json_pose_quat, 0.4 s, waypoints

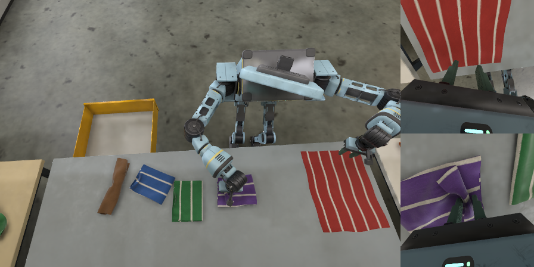R 613 -259 827, 0 -19 -98, 3 -98 19, 23. L 460 333 948, -2 -5 -100, -30 -95 5, 41. Base. Camera 863 -330 2000, -45 -5 -89, -1 100 -5
{"right": {"position": [0.613, -0.259, 0.827], "rotation": [0.094, 0.995, 0.014, -0.002], "gripper": 0.023}, "left": {"position": [0.460, 0.333, 0.948], "rotation": [0.025, 0.988, -0.151, -0.008], "gripper": 0.041}, "base": [0.000, 0.000, 0.000]}

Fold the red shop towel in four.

{"right": {"position": [0.615, -0.271, 0.827], "rotation": [0.106, 0.994, 0.014, -0.001], "gripper": 0.030}}
